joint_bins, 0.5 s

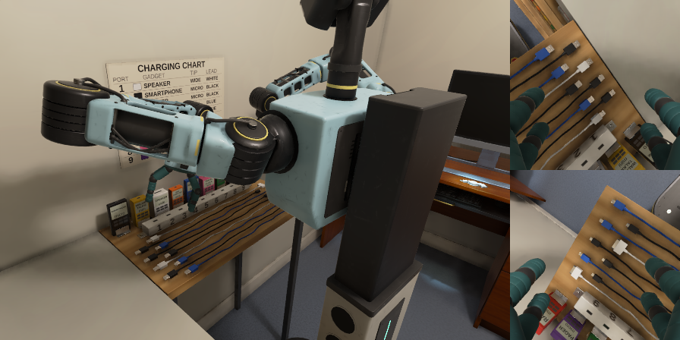R joints 118 30 -117 122 98 -88 -47, 380 -151 170, 7 -35 -93, -64 70 -31, 89, tips 19 -52 131, 19 53 131, -19 53 131, -19 -53 131. L joints 113 56 -116 135 92 -100 -43, 327 258 168, -6 40 -92, 48 82 32, 89, tips 19 52 131, 19 -53 131, -19 -53 131, -19 53 131. Torso joints 692. Base. Camera -322 557 579, 68 -60 -42, -65 -76 5

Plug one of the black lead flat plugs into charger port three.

122 125 122 122 123 125 116 111 128 142 129 128 116 129 128 116 129 128 140 129 117 115 116 113 120 119 97 111 128 114 129 128 141 129 128 141 129 128 115 129 128 128 128 128
